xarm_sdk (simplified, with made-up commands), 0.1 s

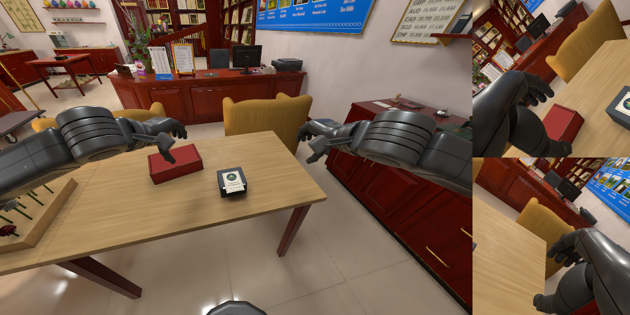R 471 -187 1126, 37 6 -93, 91 16 38, 57, tips 15 11 124, 21 83 126, 4 83 125, -13 83 122, -28 86 110. L 468 188 1126, 37 -7 -93, -91 16 -37, 71, tips 16 -4 125, 21 -89 125, 4 -89 125, -12 -90 122, -27 -92 108. Base. Head 2 38. Camera 96 3 1401, 77 2 -64, 3 -100 0
right.set_servo_cartesian([471.2, -187.3, 1125.8, 157.8, 0.2, 100.2])
right.set_gripper_position(509)
right.move_thumb(14.5, 10.6, 124.5)
right.move_index(21.3, 83.2, 125.8)
right.move_middle(4.1, 82.9, 125.2)
right.move_ring(-12.5, 83.5, 121.9)
right.move_little(-27.6, 85.7, 109.6)
left.set_servo_cartesian([467.8, 188.1, 1126.2, -158.2, -0.2, -100.0])
left.set_gripper_position(625)
left.move_thumb(15.5, -3.7, 124.6)
left.move_index(21.4, -89.2, 125.4)
left.move_middle(4.3, -89.4, 125.2)
left.move_ring(-12.2, -90.1, 121.7)
left.move_little(-27.5, -92.1, 108.2)
base.move(0.0, 0.0, 0.0)
head.move(1.7, 37.7)

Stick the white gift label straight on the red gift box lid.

right.set_servo_cartesian([471.2, -149.0, 1088.2, 152.7, 0.1, 101.0])
right.set_gripper_position(353)
right.move_thumb(14.5, 21.2, 124.5)
right.move_index(21.3, 73.5, 125.8)
right.move_middle(4.1, 72.2, 125.2)
right.move_ring(-12.5, 72.8, 121.9)
right.move_little(-27.6, 76.5, 109.6)
left.set_servo_cartesian([467.4, 187.7, 1126.4, -158.2, -0.2, -100.0])
left.set_gripper_position(629)
left.move_thumb(15.6, -3.7, 124.6)
left.move_index(21.4, -89.4, 125.4)
left.move_middle(4.3, -89.5, 125.2)
left.move_ring(-12.2, -90.3, 121.7)
left.move_little(-27.5, -92.3, 108.2)
base.move(0.2, 0.1, 0.0)
